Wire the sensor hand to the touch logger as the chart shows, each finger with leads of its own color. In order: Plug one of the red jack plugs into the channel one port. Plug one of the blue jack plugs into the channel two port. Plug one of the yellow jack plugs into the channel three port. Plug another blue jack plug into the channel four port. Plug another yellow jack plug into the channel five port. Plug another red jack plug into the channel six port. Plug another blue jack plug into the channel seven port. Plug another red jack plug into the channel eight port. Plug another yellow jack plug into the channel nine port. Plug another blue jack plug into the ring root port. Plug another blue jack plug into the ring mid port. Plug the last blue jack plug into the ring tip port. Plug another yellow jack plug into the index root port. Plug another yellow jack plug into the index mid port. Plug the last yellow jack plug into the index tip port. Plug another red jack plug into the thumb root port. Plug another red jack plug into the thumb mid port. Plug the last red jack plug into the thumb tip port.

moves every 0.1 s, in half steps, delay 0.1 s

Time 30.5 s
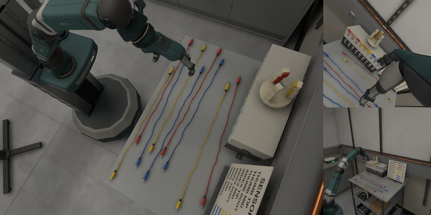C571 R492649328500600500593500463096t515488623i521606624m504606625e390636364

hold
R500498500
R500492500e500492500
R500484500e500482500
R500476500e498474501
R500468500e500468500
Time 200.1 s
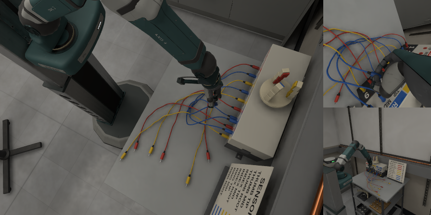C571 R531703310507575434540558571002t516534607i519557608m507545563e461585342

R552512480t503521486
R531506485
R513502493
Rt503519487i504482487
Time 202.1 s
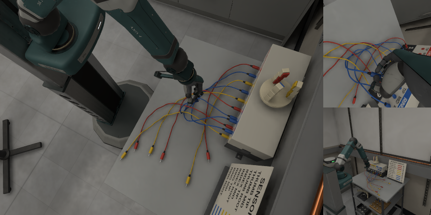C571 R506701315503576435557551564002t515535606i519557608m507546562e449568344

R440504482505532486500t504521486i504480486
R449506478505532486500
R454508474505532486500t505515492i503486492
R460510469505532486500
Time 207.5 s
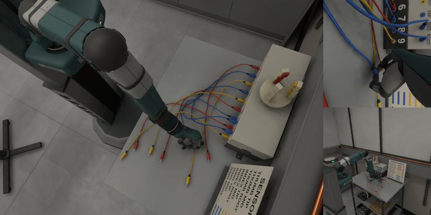C571 R502735274500581442600499499001t518535606i519558609m506544564e455604314

R459504481519522499500
R464506484514518499500
R472510488510514500500
R481512491507510500500t501508496i502491494
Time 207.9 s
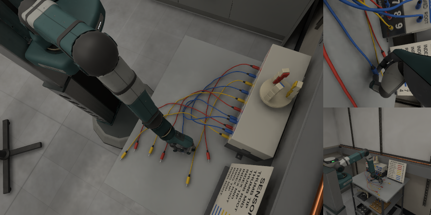C571 R493736271492588453599500484001t518535606i519558609m506545563e452603311

R488508494504506499500t500504499i500496498
Rt500499500i500501500
Rt500497500i500503500
R500502500t500495500i500505500
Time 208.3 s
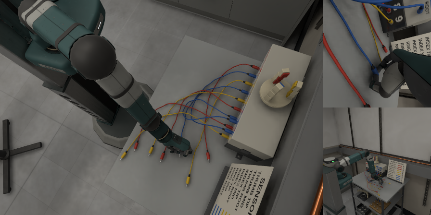C571 R491738270491589455598500480003t518534606i518559609m506545563e452603310

Rt500494501i499507499m500499504
Rt500497501m500499506
Ri499505499m500500506
Ri499500500m500500506
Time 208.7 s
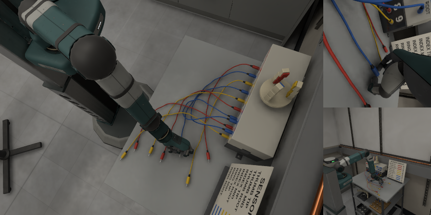C571 R491738270491589455598500480011t518529606i518566608m506544567e452604310

R501500509500498500500i500499500m500500505
R504502522500496500500i500498500m500500504
R504504519
R501508509
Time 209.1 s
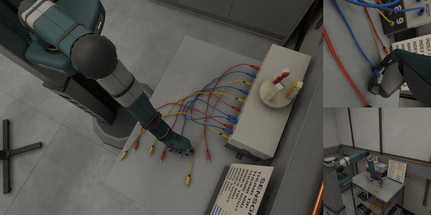C571 R492738273492589455598500482010t518529606i517565607m506544573e453604311

hold
Rt500502500i500498501
Rt500504500i500496501
hold
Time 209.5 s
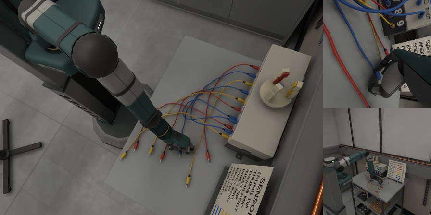C571 R492738273492589455598499482009t517530606i518564607m506544574e453604311

Rt500503500i500496500
Rt500502500i500496500
Ri500496501
Rt500497500i500496501
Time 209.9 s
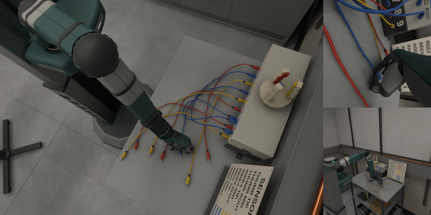C571 R492738273492589455598499482003t517534606i518560607m506544574e453604311

Rt501502499i500497499
Rt502511495i502491495m500500497
Rt503519490i503485491
Rt502518489i503484490m500500497
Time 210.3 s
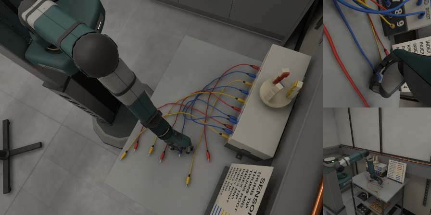C571 R492738273492589455598499482001t518535605i519558606m506544572e453604311

Rt502519489i503483490m500500497
Rt502519489m500500497
Ri503482489m500500497
R497508500m500500497
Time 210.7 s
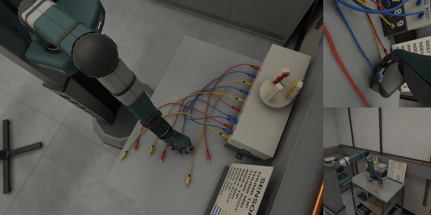C571 R492738273492589455598499482001t518535606i519558607m506544569e453604311

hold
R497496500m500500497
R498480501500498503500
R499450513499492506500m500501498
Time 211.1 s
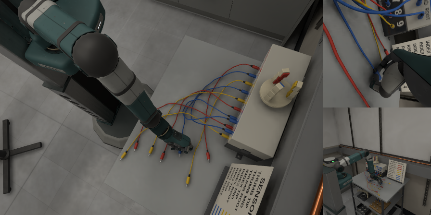C571 R492737273492589455598500482001t518535606i519558607m507544565e452602312

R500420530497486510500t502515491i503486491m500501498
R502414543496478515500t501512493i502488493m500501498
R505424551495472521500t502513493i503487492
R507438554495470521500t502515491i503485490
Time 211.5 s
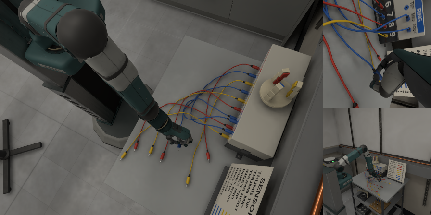C571 R492724279491588453599506492000t518536605i518558607m507545563e450589317

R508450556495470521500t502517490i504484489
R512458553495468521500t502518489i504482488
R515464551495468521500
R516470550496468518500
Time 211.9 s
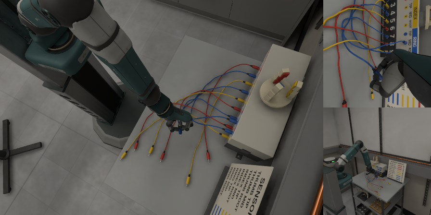C571 R494711292490583446596523518000t518536605i518558607m507545562e448575329

R517474547496468518500i504483488
R522476544496468518500t502514492i503486491
R526478543496468518500t501510495i502489493
R529482540495468516500t501508496i502490494
